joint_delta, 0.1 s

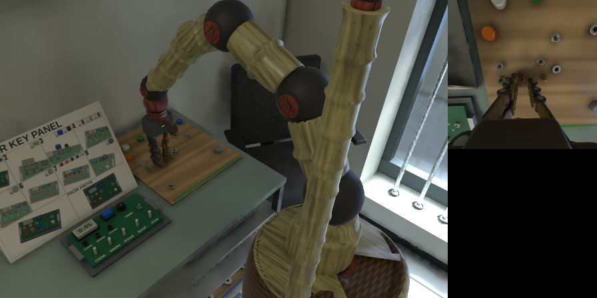R joints 1 29 30 79 1 42 -2, 660 -13 40, -1 1 -100, 0 -100 -1, 21. Torso joints 178. Base. Camera -213 612 946, 53 -57 -63, -72 -70 2

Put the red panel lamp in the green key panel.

R500500500500500500499486 B500500500
